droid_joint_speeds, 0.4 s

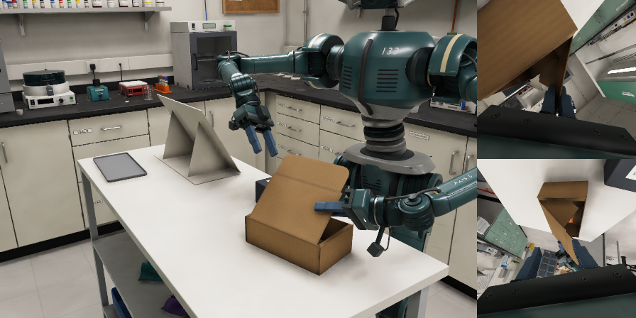R joints 87 52 -93 110 -81 42 -49, 482 -78 228, 24 67 -71, -93 -5 -36, 60. L joints 55 51 -83 83 -12 42 -160, 504 121 131, 21 -96 -20, 67 -1 74, 8. Torso joints 486. Base. Camera 1242 634 555, -65 -69 -32, -73 69 -3

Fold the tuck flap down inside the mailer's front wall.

[0.27, -0.82, -0.09, -0.46, 0.11, 0.32, 0.65, 0.45, 0.01, 0.01, 0.00, 0.02, 0.00, -0.01, 0.01, 1.00, -0.006, 0.000, 0.000, 0.000]
